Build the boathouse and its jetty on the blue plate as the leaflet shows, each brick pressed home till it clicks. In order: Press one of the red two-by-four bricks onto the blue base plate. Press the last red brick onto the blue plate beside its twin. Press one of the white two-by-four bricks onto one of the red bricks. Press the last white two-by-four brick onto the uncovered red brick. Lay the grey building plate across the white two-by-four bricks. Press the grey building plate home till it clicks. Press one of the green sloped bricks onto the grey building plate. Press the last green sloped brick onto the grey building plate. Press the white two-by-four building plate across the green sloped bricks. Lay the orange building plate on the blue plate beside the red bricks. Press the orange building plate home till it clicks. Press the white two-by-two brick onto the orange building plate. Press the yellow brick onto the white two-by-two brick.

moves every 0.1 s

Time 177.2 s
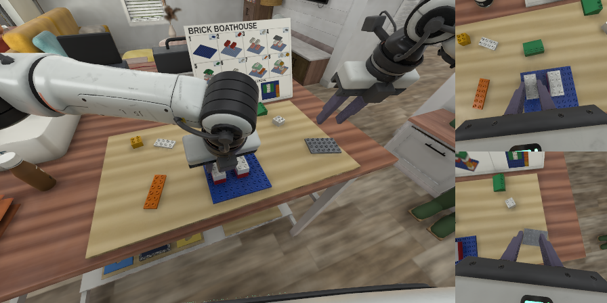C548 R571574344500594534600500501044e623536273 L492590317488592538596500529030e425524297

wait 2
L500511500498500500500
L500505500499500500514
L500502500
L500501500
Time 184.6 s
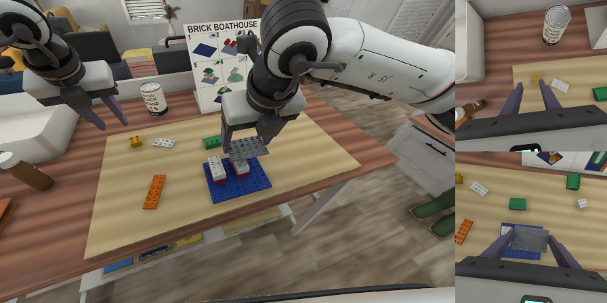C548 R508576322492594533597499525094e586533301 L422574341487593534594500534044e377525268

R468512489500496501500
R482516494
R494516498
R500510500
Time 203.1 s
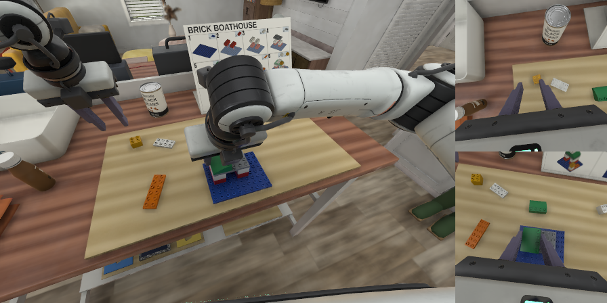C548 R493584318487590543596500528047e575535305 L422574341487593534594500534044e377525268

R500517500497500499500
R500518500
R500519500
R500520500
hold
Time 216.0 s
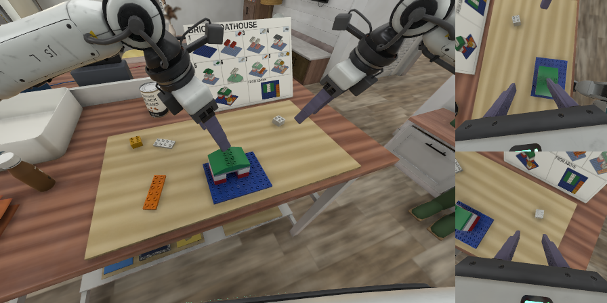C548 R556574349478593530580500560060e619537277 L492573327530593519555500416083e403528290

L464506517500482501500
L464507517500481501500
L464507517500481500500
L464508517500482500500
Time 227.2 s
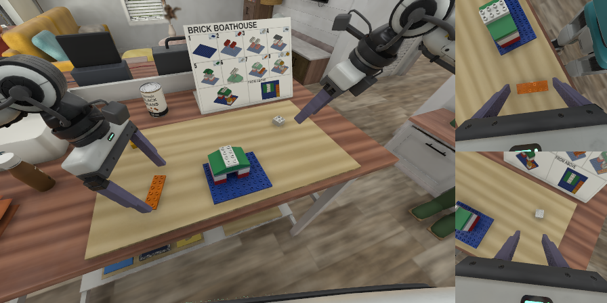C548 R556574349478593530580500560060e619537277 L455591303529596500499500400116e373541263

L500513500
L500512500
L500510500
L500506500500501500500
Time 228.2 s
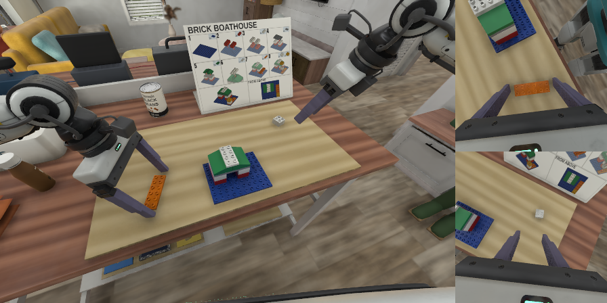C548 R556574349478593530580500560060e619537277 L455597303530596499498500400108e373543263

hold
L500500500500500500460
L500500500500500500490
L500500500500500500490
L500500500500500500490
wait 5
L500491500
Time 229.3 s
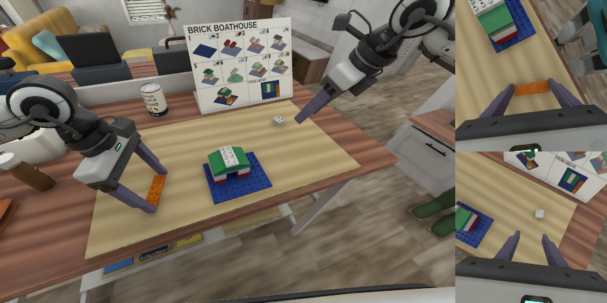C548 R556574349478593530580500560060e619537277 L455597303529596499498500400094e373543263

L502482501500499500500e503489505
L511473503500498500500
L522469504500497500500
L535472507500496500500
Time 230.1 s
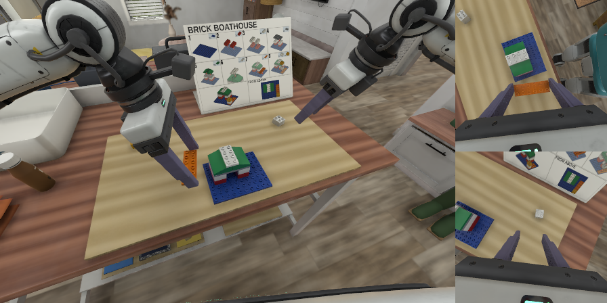C548 R556574349478593530580500560060e619537277 L483576308528596502511499401094e392532283

L550485511501493499500e541483525
L550486510500494499500
L551487510500494499500
L551491511501493499500
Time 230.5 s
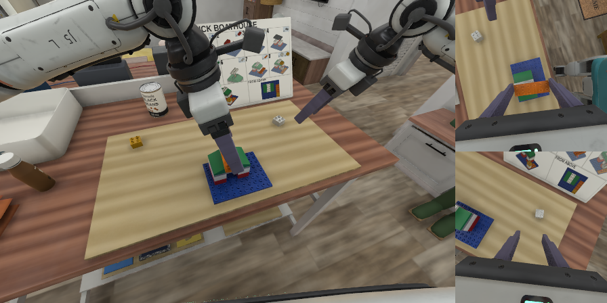C548 R556574349478593530580500560060e619537277 L505571313529596505521499402094e412526293

L550495511501493500500
L543506510501494500500
L535517508501495499500
L523526505
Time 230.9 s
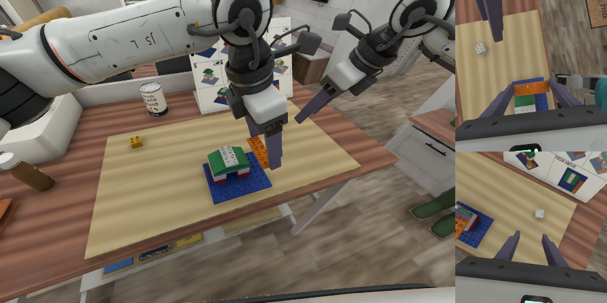C548 R556574349478593530580500560060e619537277 L522575316528596508529500404094e430524297

L512532503501498499500
L505534501
L500533500
L498528500
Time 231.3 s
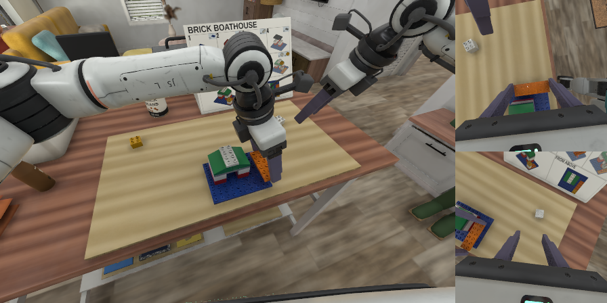C548 R556574349478593530580500560060e619537277 L524589316528596509530500405094e432531298

L498520500
L499510500
hold
hold
hold
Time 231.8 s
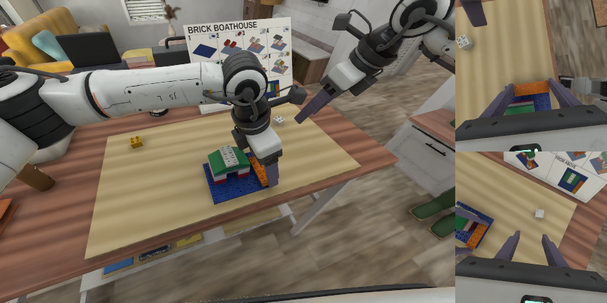C548 R556574349478593530580500560060e619537277 L524593316528595509530500405094e431534298

L500502500
L499504500
L499505500
L500504500
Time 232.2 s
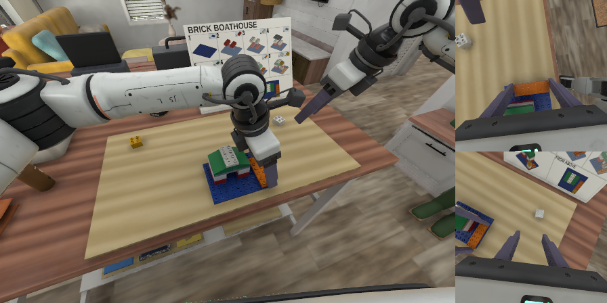C548 R556574349478593530580500560060e619537277 L524594316528595509530500405094e431534298

L500503500
L500502500
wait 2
L500505500
L500509500499500501500
L500512500
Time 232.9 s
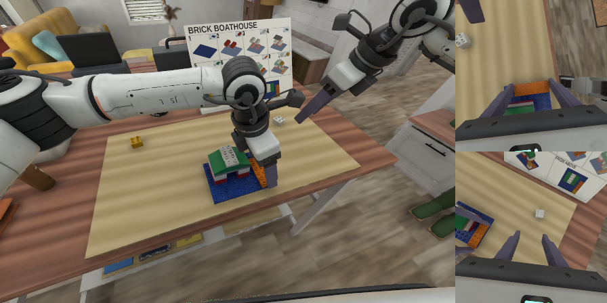C548 R556574349478593530580499560060e620537277 L524595317528596509530500405094e431535299

L500515500
L500518500499500502500
L500519500
L500519500
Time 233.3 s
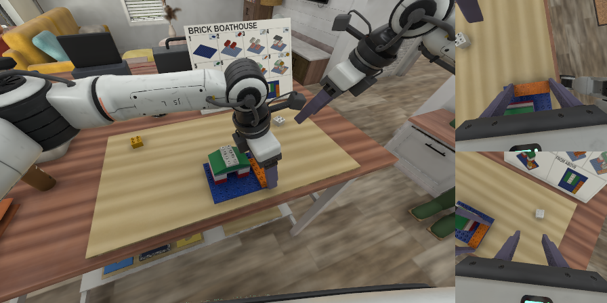C548 R556574349478593530580499560060e620537277 L524596317527596509530501405095e432535299

L500520500498500501500
hold
L500521500
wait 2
L500513500
L500506500498500500513
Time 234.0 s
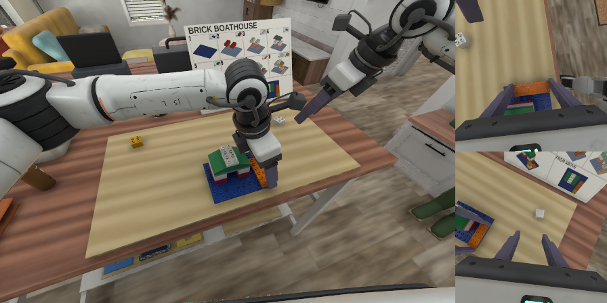C548 R556574349478593530580499560060e620537277 L524596317527596510530501405095e432535299

L500502500
L500500500499500499500
hold
hold
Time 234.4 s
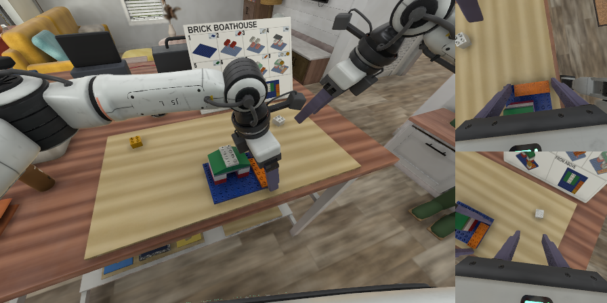C548 R556574349478593530580500560060e619537277 L524595316528596510530501405108e431535298

hold
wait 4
L500501499
hold
hold
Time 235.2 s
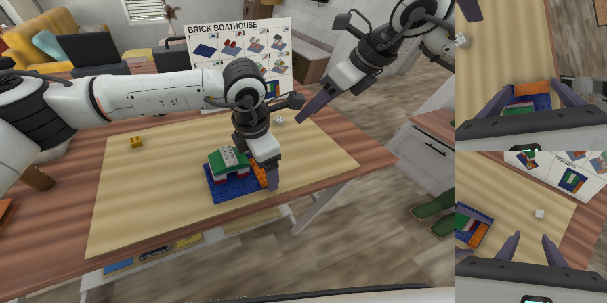C548 R556574349478593530580500560060e619537277 L524596316528596509530500405108e431535298

hold
L500496499
L500491499
L500489500
L500490501500500500461
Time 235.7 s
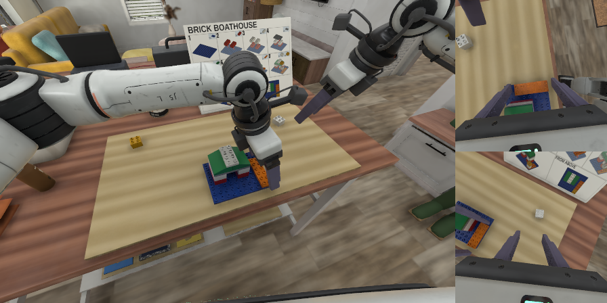C548 R556574349478593530580500560060e619537277 L524593316528596509530500405108e431534298

L499494501499500503500
L499499500498500506500
L498501499497500509500
L497501498496500511500
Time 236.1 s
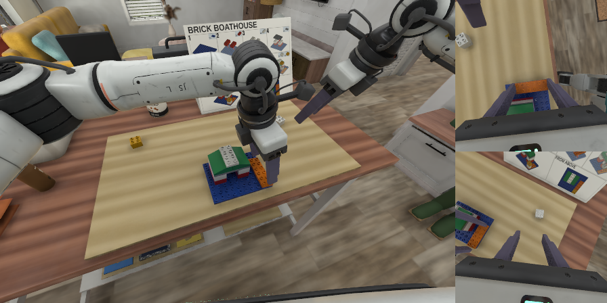C548 R556574349478593530580500560060e619537277 L523591316520598506530500405074e436531298

L496502499496500512500
L497502499496500512500
L498501499497500510500
L498501499498500507500
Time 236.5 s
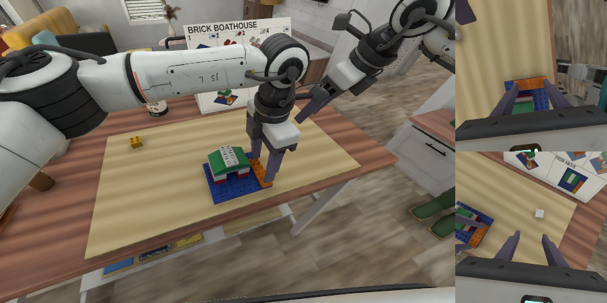C548 R556574349478593530580500560060e619537277 L522592315503600501530500405069e447528298

L498503499499500504500
L499506500
L500507500
L500506500
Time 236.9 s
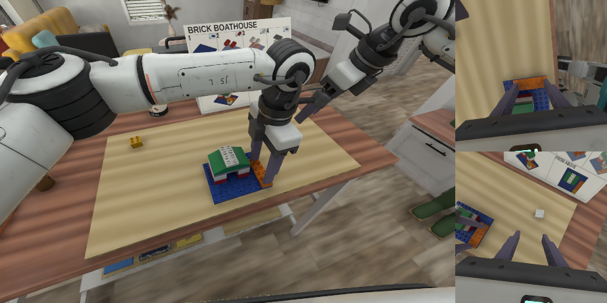C548 R556574349478593530580500560060e619537277 L522594315500600500530500405068e449529298

L500506500
L500510500
L500513500499500500500
L501515500
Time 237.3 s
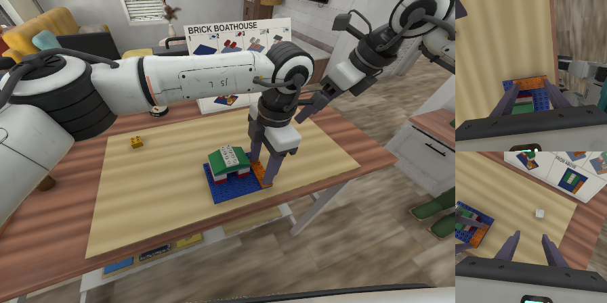C548 R556574349478593530580499560060e620537277 L522594316500600500530500405069e449529298

L501517500
L501519500499500501500
L501521500
L501522500
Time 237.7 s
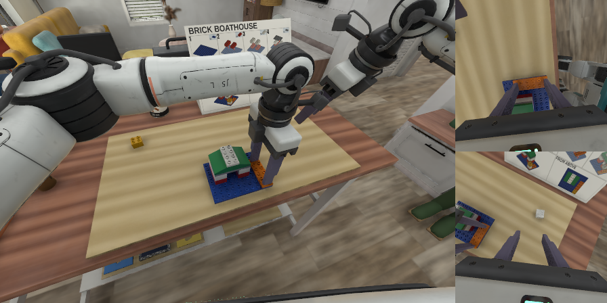C548 R556574349478593530580499560060e620537278 L522595316499600500530500405069e450529298

L501523500
L501524500
hold
L501524500498500501500
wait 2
L501513500499500500500
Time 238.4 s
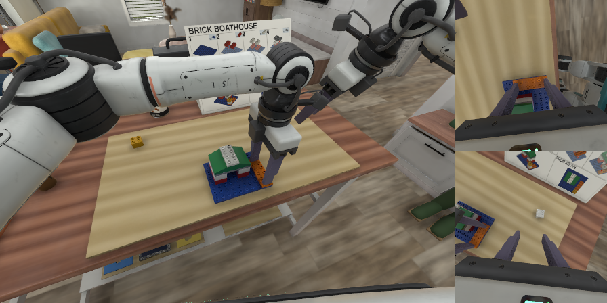C548 R556574349478593530580499560060e620537278 L522595316499600500530500405069e450529299

L501503500500500499500
L501497500
L501491500
hold
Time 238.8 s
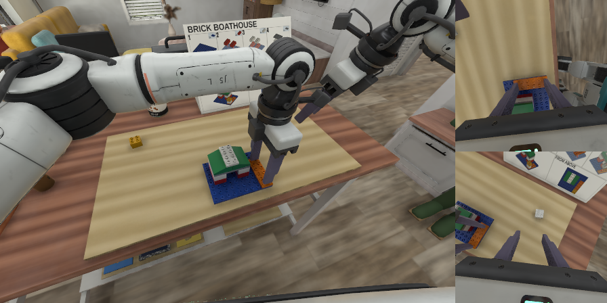C548 R556574349478593530580500560060e619537277 L522593315500600500530500405069e449528297

L500497500
hold
hold
L500492500
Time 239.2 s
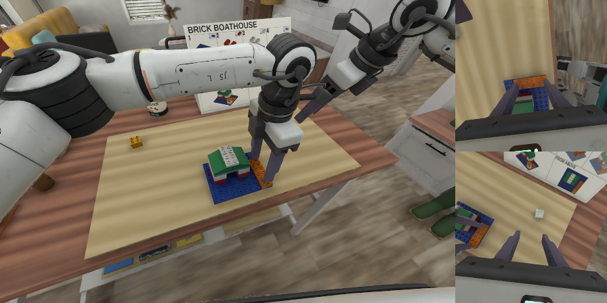C548 R556574349478593530580500560060e619537277 L522592315500600500530500405069e449528297

L500483500
L497472501
L491465502
L478466505
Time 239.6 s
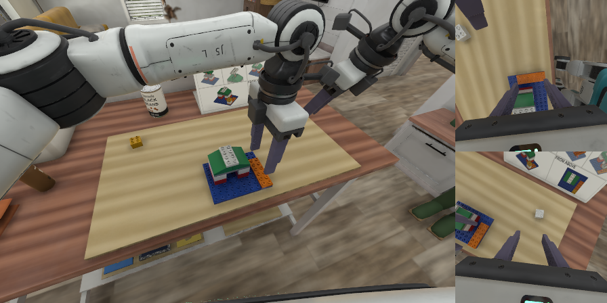C548 R556574349478593530580500560060e619537277 L520581316500600500530500405069e448522297

L465473507
L456484510
L452492511
L450497510
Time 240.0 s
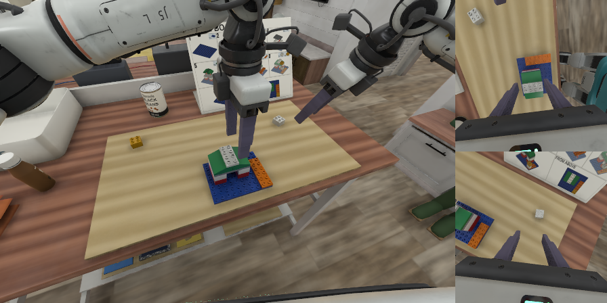C548 R556574349478593530580500560060e619537277 L505573319500600500530500405069e432519297

L451498510
L451499510
L451499510
L450500510
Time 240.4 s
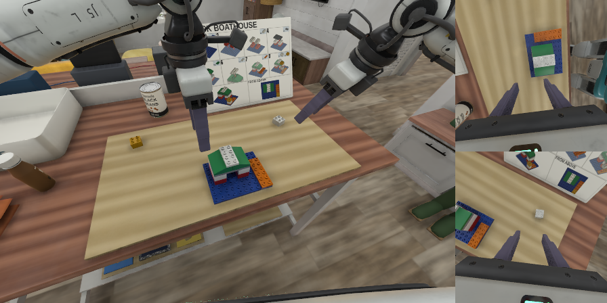C548 R556574349478593530580500560060e619537277 L481571325500600500530500405069e414520293

L451501511
L451502511
R500500501500500500492 L451502510
R497502506 L450503510
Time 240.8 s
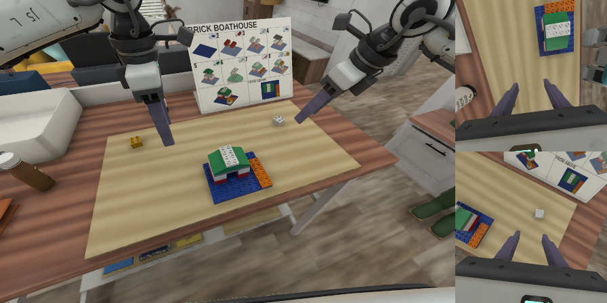C548 R556574349478593530580500560060e619537277 L459572330500600500530500405069e400523287

R494503513 L451503511
R490506522 L451504511
R487509530 L451505510
R485513535 L455505509
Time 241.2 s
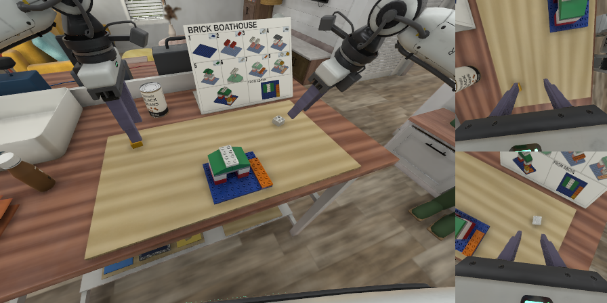C548 R553576356477593530580500560052e613537283 L440573334500600500530500405069e389525280

R484516537 L461504509
R487519532 L471502507
R490520524 L481501504
R495518513 L491500501
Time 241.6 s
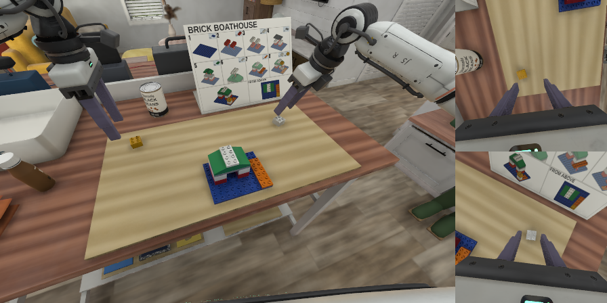C548 R547584371478593529580500561052e604540292 L424575338500600500530500405069e385526277

R498514505 L497500500
R500508501 L500500500
hold
hold
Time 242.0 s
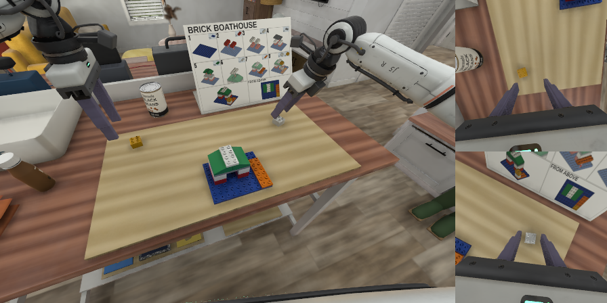C548 R546588373478593530580500560052e603542292 L424575338500600500530500405069e385526276

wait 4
L501499501
hold
L500500500
hold
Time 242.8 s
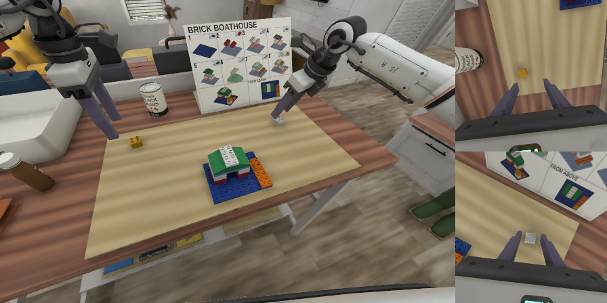C548 R546588373478593530580500560052e603542292 L424575338500600500530500405069e385526277

hold
R501505500
R501510499
R500513499
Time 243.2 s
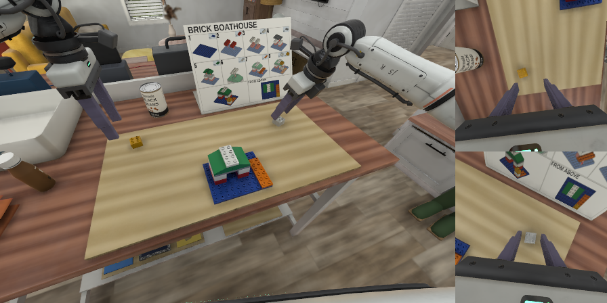C548 R547590373478593530580500560052e603543292 L424575338500600500530500405069e385526277

R500513500
R500512500
R500510500
R500506500
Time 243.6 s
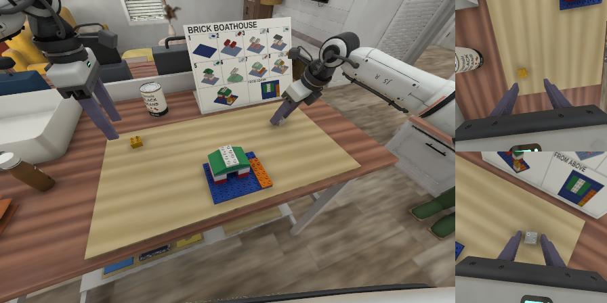C548 R547595372478593530580500560052e604545291 L424575338500600500530500405069e385526277

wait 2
R500500500500500500460
R500500500500500500460
R500500500500500500460
hold
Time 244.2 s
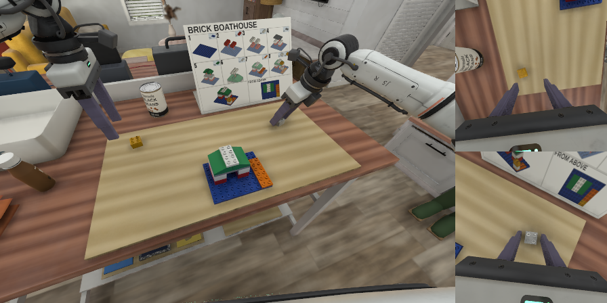C548 R547596372478593530580500560044e604545291 L424575338500600500530500405069e385526277

R500500500500500500460
R500500500500500500490
R500500500500500500490
R500500500500500500490
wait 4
R500491500
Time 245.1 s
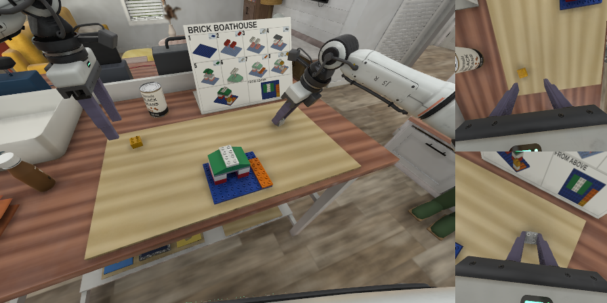C548 R547596372478593530580500560030e604545291 L424575338500600500530500405069e385526277

R499482498500499500500
R495475489500494500500
R492474478500489500500
R490480471500484500500
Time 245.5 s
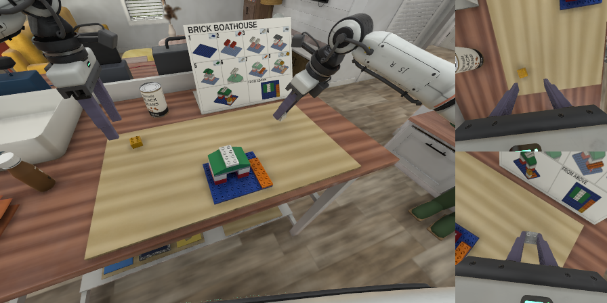C548 R544585366474592528572499569030e605542290 L424575338500600500530500405069e385526277

R488489467499482500500
R487495465499481500500e510498492
R487496465499481500500e510496492
R487496465499480500500e508499494 Le500498500
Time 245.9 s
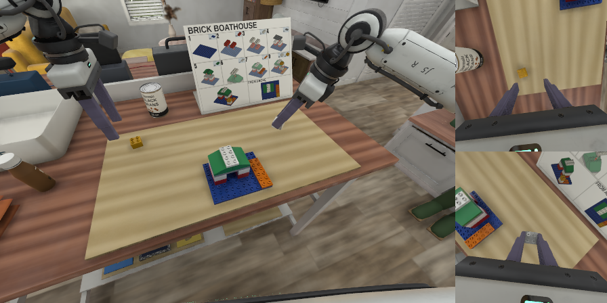C548 R538583351468593519550499587030e610540287 L424575338500600500530500405069e385526277

R487496465499480500500
R488497465499481500500
R488499465499481500500
R488499465499481501500
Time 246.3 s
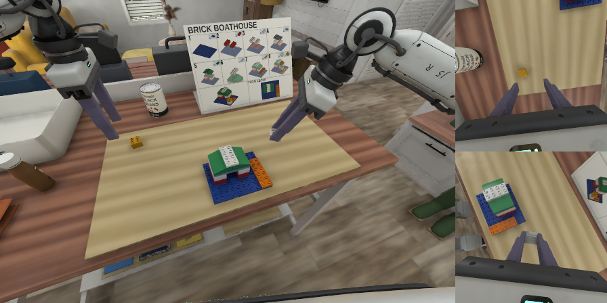C548 R533582338464593510526499597030e612541284 L424575338500600500530500405069e385526277

R488500465499481501500
R489501465500481500500
R489502465500481500500
R489502465499481500500
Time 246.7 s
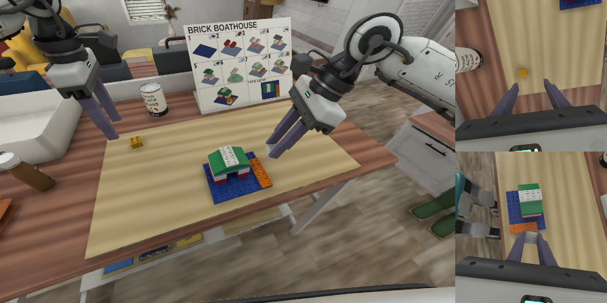C548 R527582321462593498494499600030e613542283 L424575338500600500530500405069e385526277

R488503465499481500500
R489508469500483500500
R492515475500486500500
R496518485499492500500
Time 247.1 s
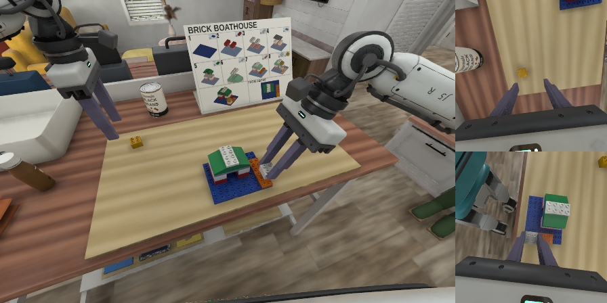C548 R523587308464593489471500596030e612544284 L424575338500600500530500405069e385526277

R498517495499497500500
R500511499
hold
hold
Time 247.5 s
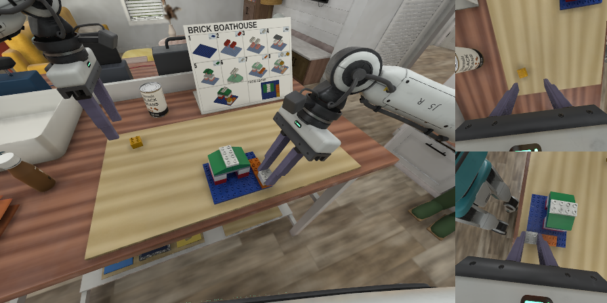C548 R523590308464593488469500595030e612547283 L424575338500600500530500405069e385526277

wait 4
R500501500
R500503501
R500505500
R500505500
